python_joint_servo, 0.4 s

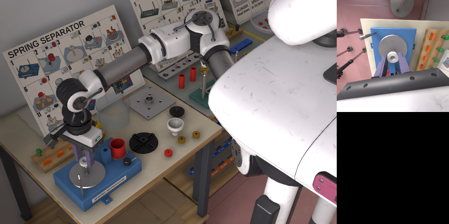R joints 32 103 -98 114 -81 77 -25, 651 184 108, 0 0 -100, 97 26 0, 29. Torso joints 644. Base. Camera -70 582 989, 53 -53 -67, -70 -71 0
arm.servo_j([0.566, 1.806, -1.707, 1.998, -1.411, 1.348, -0.434])
arm.gripper.move(0.029)
torso.move(0.644)
base.move(0.000, 0.000, 0.000)

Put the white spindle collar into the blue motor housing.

arm.servo_j([0.557, 1.775, -1.755, 1.995, -1.458, 1.317, -0.427])
arm.gripper.move(0.025)
